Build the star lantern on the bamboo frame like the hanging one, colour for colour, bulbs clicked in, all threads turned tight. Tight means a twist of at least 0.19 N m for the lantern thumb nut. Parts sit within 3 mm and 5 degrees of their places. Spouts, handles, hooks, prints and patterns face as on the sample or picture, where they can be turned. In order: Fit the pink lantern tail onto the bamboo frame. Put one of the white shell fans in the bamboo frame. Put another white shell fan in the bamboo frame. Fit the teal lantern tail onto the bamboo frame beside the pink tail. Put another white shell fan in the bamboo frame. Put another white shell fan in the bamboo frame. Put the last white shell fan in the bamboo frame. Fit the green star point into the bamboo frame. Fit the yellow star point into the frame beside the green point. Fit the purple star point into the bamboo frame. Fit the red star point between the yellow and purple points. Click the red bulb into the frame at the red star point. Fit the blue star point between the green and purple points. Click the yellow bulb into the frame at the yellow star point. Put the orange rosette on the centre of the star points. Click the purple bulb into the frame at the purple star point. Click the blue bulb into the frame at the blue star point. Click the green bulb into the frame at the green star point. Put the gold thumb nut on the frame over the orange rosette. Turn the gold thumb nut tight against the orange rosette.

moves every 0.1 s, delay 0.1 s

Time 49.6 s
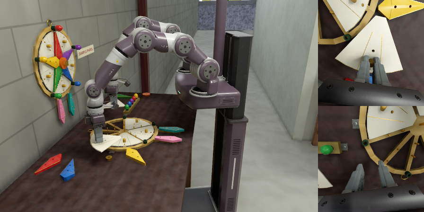C523 R433639594500600499499499400036e478530605 L434639496500600499541500409013e484535510

R486499556501510500500 L489500562
R485500556501510500500 L490501561
R485500557501510500500 L490504559501499500500
R486500556501511500500 L491509554
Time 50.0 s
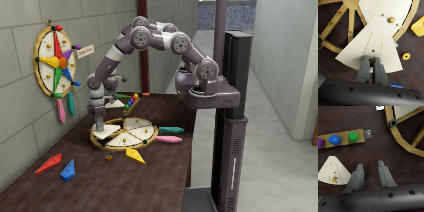C523 R427639618500600499483499402036e475531619 L429640522500600499542499409013e481536525

R485500556501511501500 L494516535
R486500556501510501500 L498519515
R487503552501510500500 L500513503
R488507547501509500500
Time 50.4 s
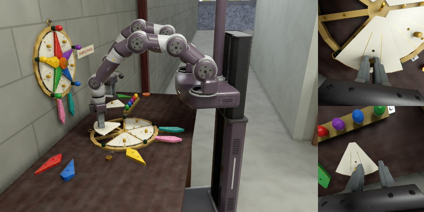C523 R422640643500600499467499405036e473536634 L427646538501600500543500410013e478542534

R492513531501506500500
R497516514
R500510503
R501502499
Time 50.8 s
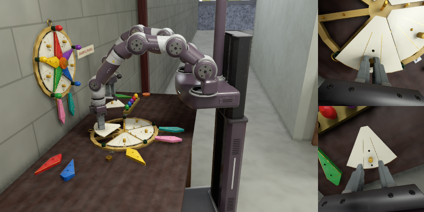C523 R419645657501600499459500409036e470544642 L426647538500600500543500410013e478543534

hold
R501499499
hold
hold
R501499498 L501499499
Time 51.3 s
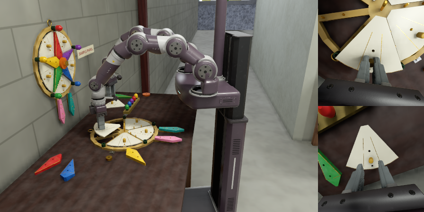C523 R419646657501600500459500409036e470545642 L426647538500600500543500410013e478543534

L501500498
R501498498
hold
L502498499
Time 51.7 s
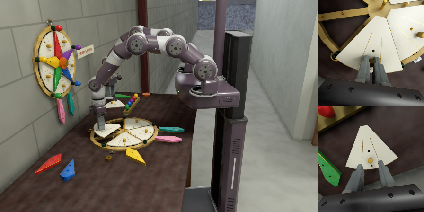C523 R418646657501600500459500409036e470545642 L426647538500600500543500410013e478543534

hold
R502503500500500501500 L501502499
R502511501 L502509500499500501500
R502517501500501501500 L502514500
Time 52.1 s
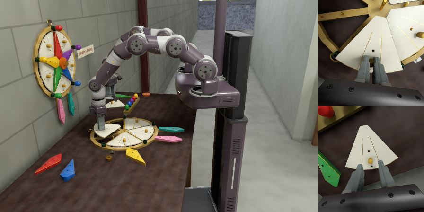C523 R418647657500600500459500409036e470545642 L427648538500600500543500410013e478543534

R502519501 L501514500
R502519500 L501513499
R501516499 L501512499
R501511499 L502509499
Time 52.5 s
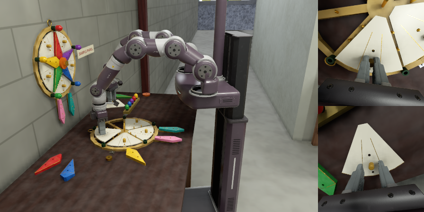C523 R419656657500600500458500409036e469551643 L427655538500600499543500410013e477548534

R501504500
hold
hold
R501499499500500500474
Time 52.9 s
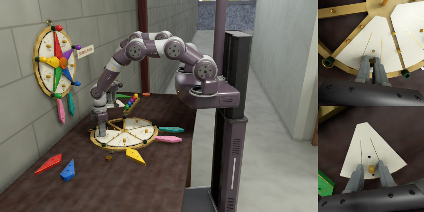C523 R419658658500600500458500409036e468553643 L427657538499600499543500410013e476549534

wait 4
R501498499500500500496
hold
hold
hold
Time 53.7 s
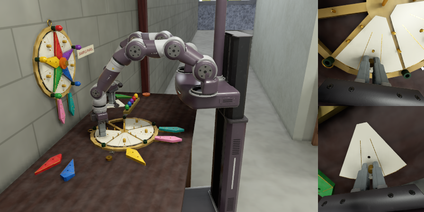C523 R419658657500600500458500409013e468553643 L427657538500600499543500410013e476549534

hold
hold
R502497500
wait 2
R501499499
hold
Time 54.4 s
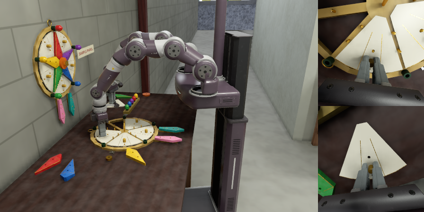C523 R419658657500600500458500409013e468553643 L427657538499600499543500410013e476549534

L501500499500500500515
hold
hold
L501499500
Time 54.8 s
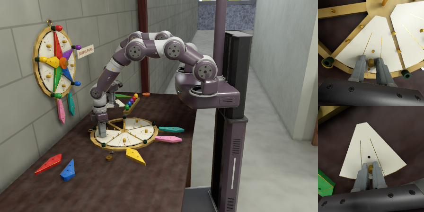C523 R419658657500600500458500409013e468553643 L427657538500600499543500410028e476550534

R501493499 L501494500
R501484499 L501485499
R501471499 L503473498500502500500
R501457499 L506460495500504500500
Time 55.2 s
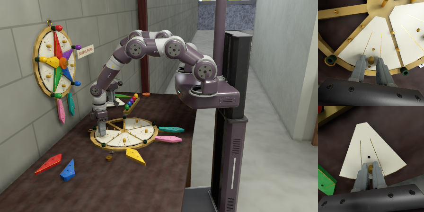C523 R419655657500600500458500409013e469551643 L427654538500600499543500410028e477548534

R504456488500501500500 L515462486500511500536
R508466469500504500500 L530477472500523500500
R510479452500506499500 L540491462500532499500
R511490444500507499500 L543498458500535499500
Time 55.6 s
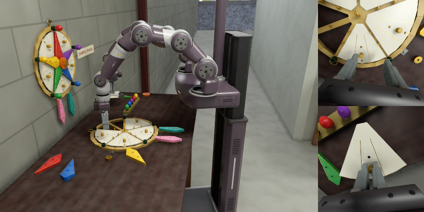C523 R420638649499600500455500411013e473538638 L436640530499600500519500402064e483534530

R511498441500508500500 L543500458499536499500
R512500441499508500500 L544501459499536499500
R513500442499507500500 L544501460499535499500
R512500443499507500500 L544500460499535499500
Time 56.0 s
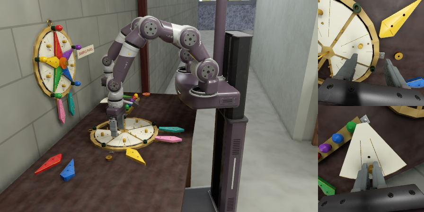C523 R424637624499600501445500417013e474532624 L453640512499600500467500406064e491526519

R512500442499508499500 L543503461499534499500
R512500441499508499500 L540509463499532500500
R512500442499508500500 L530514472499525500500
R512500442499508500500 L516518485499513499500
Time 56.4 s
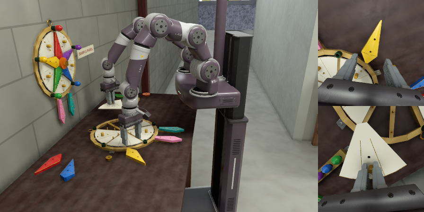C523 R428637599500600501435500424013e476531610 L470643495499600501426500432064e499523508

R512503444499507500500 L506516495499505499500
R510509448499507500500 L502508499
R508514461499505500500
R506518479499503500500
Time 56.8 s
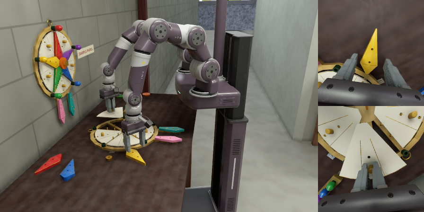C523 R431640575500600501428500431013e478534596 L472648493500600500421500438064e497527504

R503516493
hold
hold
hold
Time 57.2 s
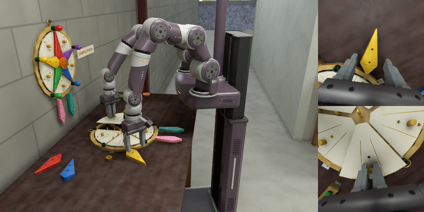C523 R432645572500600500426500432013e477539592 L472648493500600500421500438064e497527504

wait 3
R500500502 L500499502
hold
hold
R501499501
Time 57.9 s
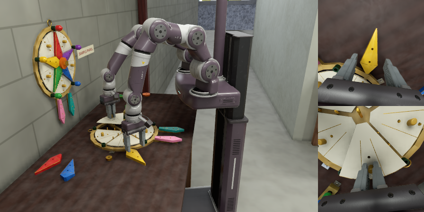C523 R432646572500600500426500432013e477539592 L472648493500600500421500438064e497527505

hold
R501500501 L501500501
R501506502 L502507501
R501512502501499500500 L502514501
R501514501 L501518500
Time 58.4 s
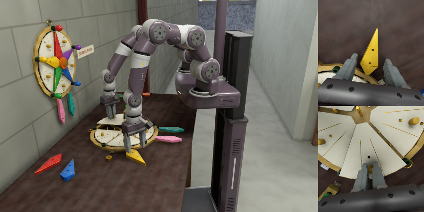C523 R432648572500600500427500432013e477540592 L473651493500600500421500438064e497528504

R501514500 L501519500
R501512501 L501518501
R502511502 L501515501
R501506501 L501507501
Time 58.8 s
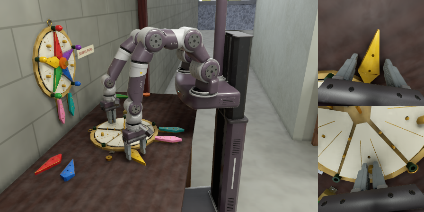C523 R432654572500600501427501432013e475545591 L472659493500600500421500438064e493535502

L501501501
hold
L500499501500500500479
hold
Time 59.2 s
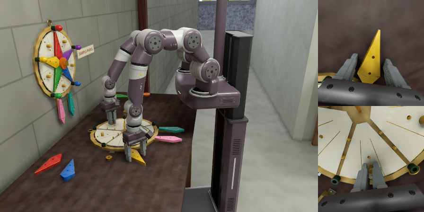C523 R432655572500600501427500432013e475547591 L472661493500600500421500438064e492537502

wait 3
L501499501500500500495
hold
hold
R501499501500500500515
hold
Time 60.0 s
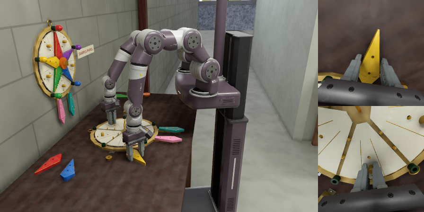C523 R432655572500600501427500432013e475547591 L472661493500600500421500438046e492537502

hold
hold
R501494501 L501493501
R501485501 L501484501
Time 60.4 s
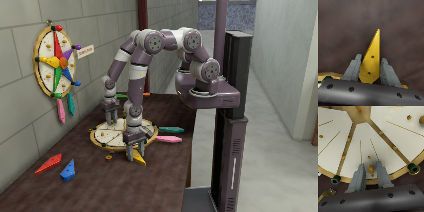C523 R432655572500600501427500432028e475547591 L472660493500600500421500438046e492537502

R500472504 L501470500500501501500
R500460509500499500500 L502455499500502500500
R501462523500497500536 L510455489500512499500
R500477542500495499500 L521468471500529499500
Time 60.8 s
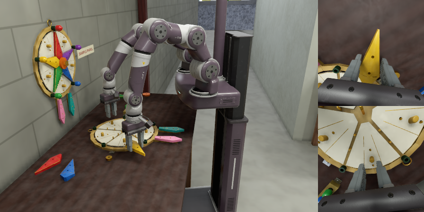C523 R432642575499600501428500431028e478538593 L473646492499600500419499441046e498527504

R499492556500493499500 L528485457500542500500
R499498560500493500500 L530496451499548500500
R499500560500493500500 L528500456498543499500
R499500560501492500500 L522500468498531499500
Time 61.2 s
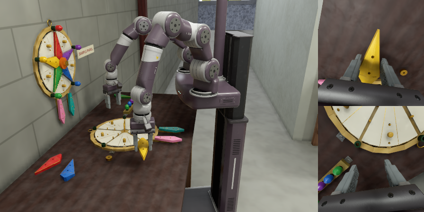C523 R432639598500600500435500424064e478530606 L484640474499600501400499498046e508521495

R499500562501492500500 L513500481499519500500
R500501562501493500500 L506500493499509500500
R499500562501493500500
R499500561501492500500 L501499501
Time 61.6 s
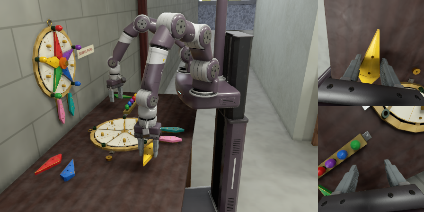C523 R432639624500600500444500417064e478529621 L488641467499600500402499522046e512522490

R499500561500492500500
R499500560500493500500
R499501561501493500500
R498501561501493500500
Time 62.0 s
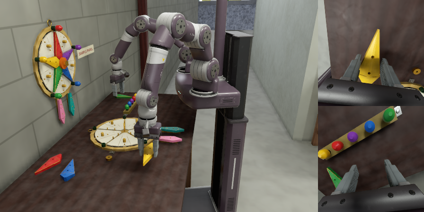C523 R432639650500600499454499411064e478530636 L488641467500600500402500522046e512522490

R499501560501492500500
R499500560501492500500
R499502560501493501500
R499508557501493501500
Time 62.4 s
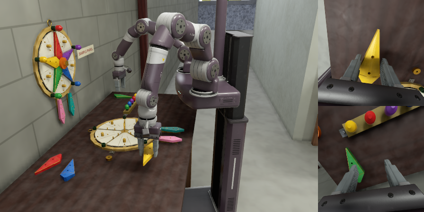C523 R432639676500600499464499407064e479536651 L488641467500600500402500522046e512522490

R500514544501495500500
R500518524501497500500
R500516508
hold
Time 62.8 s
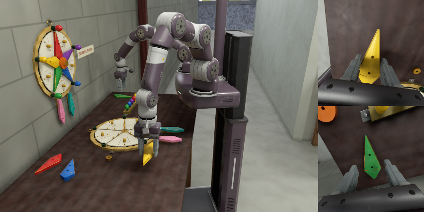C523 R433646691501600499470499404064e479545661 L488640467500600500402500522046e512522490

R501501500
hold
hold
hold
hold
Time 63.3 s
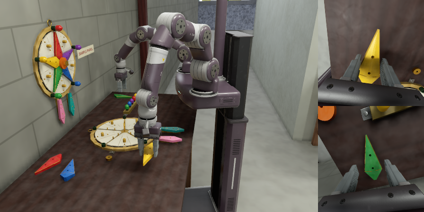C523 R433647691500600500470500404064e478547662 L488641467500600500402500522046e512522490

R501499499 L501500499
hold
R501499499
hold
hold
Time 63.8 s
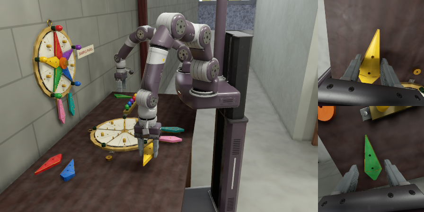C523 R433647691500600500470500404064e478547661 L488641467500600500402500522046e511522490

R500507500
R500515500
R501519500
R501520500
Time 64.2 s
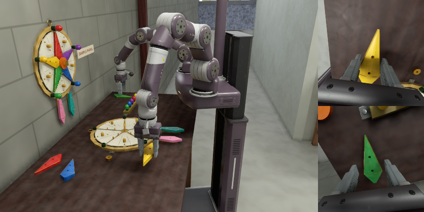C523 R432651691500600500470500404064e477549662 L488641467500600500402500522046e511522490

R501519500
R501515500
R501508500
hold
